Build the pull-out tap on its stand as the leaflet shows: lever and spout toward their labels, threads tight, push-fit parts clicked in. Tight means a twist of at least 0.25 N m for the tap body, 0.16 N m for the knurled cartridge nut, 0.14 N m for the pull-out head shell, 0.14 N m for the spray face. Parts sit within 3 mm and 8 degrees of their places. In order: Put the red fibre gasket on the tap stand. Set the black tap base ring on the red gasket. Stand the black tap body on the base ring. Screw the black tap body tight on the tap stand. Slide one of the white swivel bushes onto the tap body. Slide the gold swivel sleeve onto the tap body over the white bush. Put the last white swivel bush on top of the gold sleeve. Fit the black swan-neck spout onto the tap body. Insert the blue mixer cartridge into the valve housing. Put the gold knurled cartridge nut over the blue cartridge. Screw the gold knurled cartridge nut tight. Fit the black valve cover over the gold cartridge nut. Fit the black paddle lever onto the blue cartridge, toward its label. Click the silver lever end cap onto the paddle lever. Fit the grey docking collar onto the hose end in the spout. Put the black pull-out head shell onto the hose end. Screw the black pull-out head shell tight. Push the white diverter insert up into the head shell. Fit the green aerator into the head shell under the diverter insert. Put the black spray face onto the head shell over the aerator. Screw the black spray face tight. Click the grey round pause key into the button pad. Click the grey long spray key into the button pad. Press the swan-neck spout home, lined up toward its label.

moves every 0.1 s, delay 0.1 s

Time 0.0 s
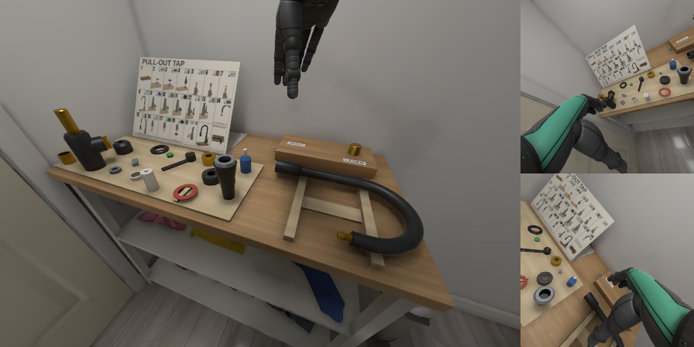C535 R511508333500600500495500600096t515488623i521606624m504606625r487607622l472604602e582497276 L405484287500600500506500400096t515512623i521394624m504394625r487393622l472396602e378506226 E497512

hold
R500497499 L500497499
R500491498e498500503 L500492498e500493497
R500485497501500500500e496498503 L501485497501500500500e500486495
R500478497e496491500 L501479496e500481494
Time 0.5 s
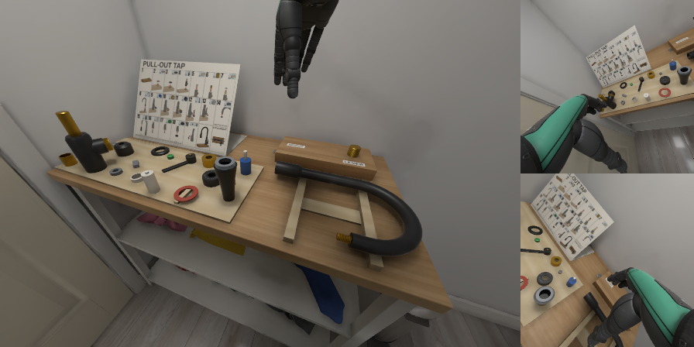C535 R511508333500600500495500600096t515488623i521606624m504606625r487607622l472604602e582500277 L405484287501600500506500400096t515512623i521394624m504394625r487393622l472396602e378508227 E497512

R501477497e494488499 L500477496e501480498
R500472499e492484498 L500473498e503477502
R500476500500500500500e493484497 L500476500500500500500e502479502
R500477500e495483496 L500478500e501479499
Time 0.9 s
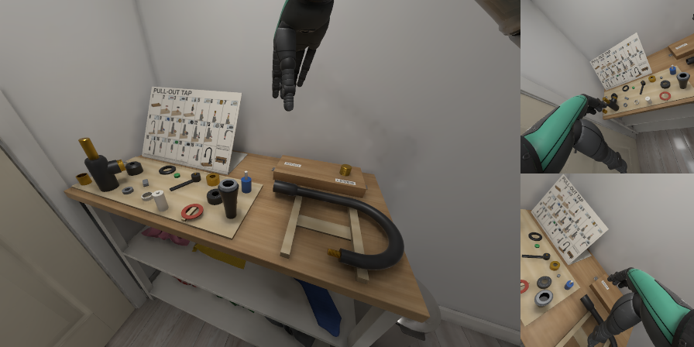C531 R511510339500600501495499600096t515488623i521606624m504606625r487607622l472604602e578506284 L405486293501600501506501400096t515512623i521394624m504394625r487393622l472396602e379510233 E497512

R500478500e496481495 L500479500e500478496
R500477499e496480494 L500477499e501476496
R500477500e496479494 L500477500e501476496
R500478501e496480494 L500477500e501476496
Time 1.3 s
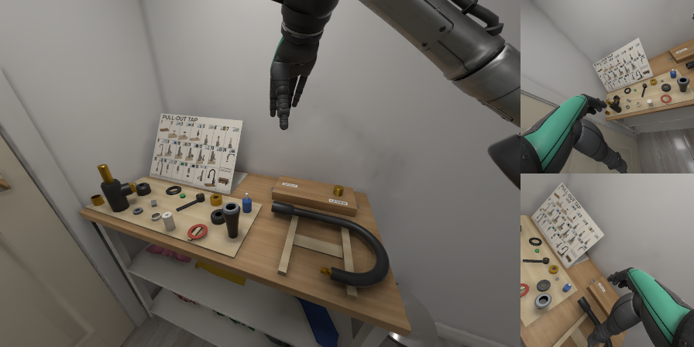C527 R510514346500600501495499600096t515488623i521606624m504606625r487607622l472604602e575512289 L404491300501600501506501400096t515512623i521394624m504394625r487393622l472396602e379514238 E497512

R500479501e496480494 L500478501e501477496
R500477500e495479494 L500477501e502476497
R500477500e495480494 L501477500e502477498
R500478500e495481495 L500478500e502478498
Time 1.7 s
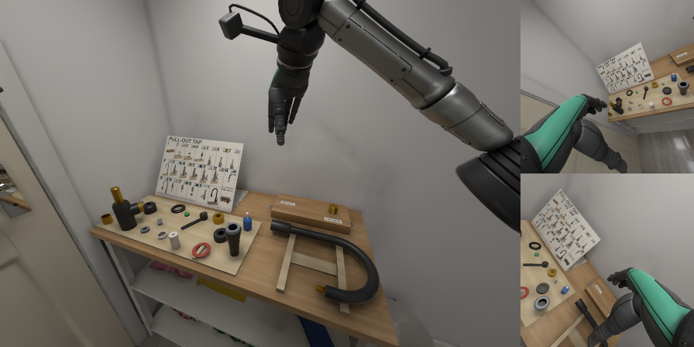C524 R510517352500600501495499600096t515488623i521606624m504606625r487607622l472604602e573517292 L404494305501600501506501400096t515512623i521394624m504394625r487393622l472396602e379518243 E497512

R500480501e495482495 L500480501e502479498
R500481501e495483495 L500481501e502481499
R500480501e495483495 L500480501e502480500
R500479500e494482495 L500479501e503479500
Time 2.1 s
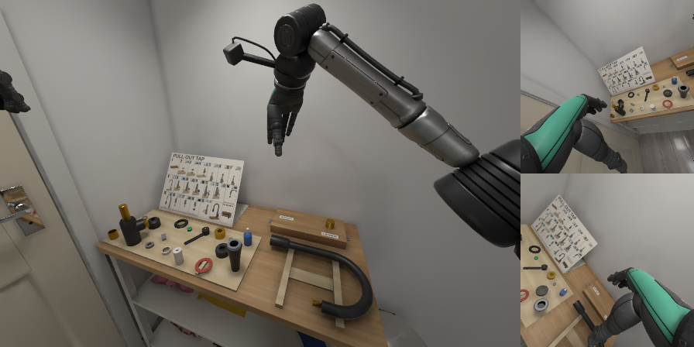C521 R510520357500600500495500600096t515488623i521606624m504606625r487607622l472604602e571521295 L403497311501600501506501400096t515512623i521394624m504394625r487393622l472396602e380521247 E497512

R500482500e494484496 L500480501e503481501
R500483501e494485496 L500481501e503482502
R500483502e494485496 L500483502e502481499
R500487502499500500500e494489497 L500488501499500500500e501484498
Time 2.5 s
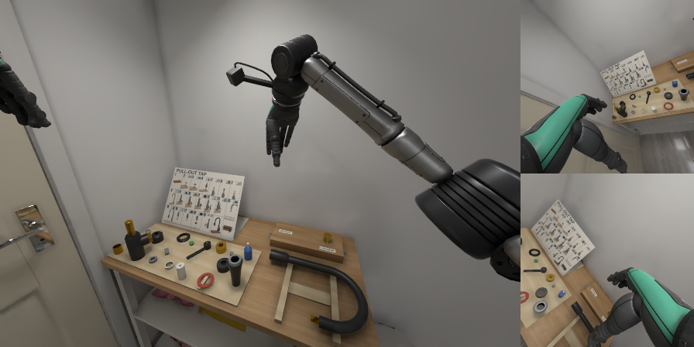C519 R509524363500600501495499600096t515488623i521606624m504606625r487607622l472604602e568525298 L403500316501600501506501400096t515512623i521394624m504394625r487393622l472396602e381524252 E497512

R500494501e494497500 L500493501e500491499
Re495503501 L500497501
hold
hold
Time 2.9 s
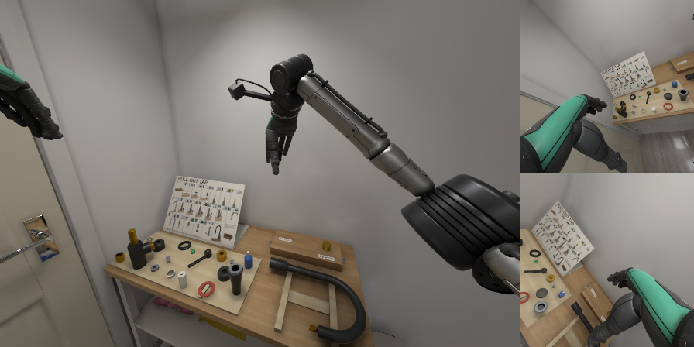C518 R509527365500600499495501600096t515488623i521606624m504606625r487607622l472604602e566528300 L403503319501600500506500400096t515512623i521394624m504394625r487393622l472396602e381525254 E497512

R500497500
hold
B501500499
B504501493
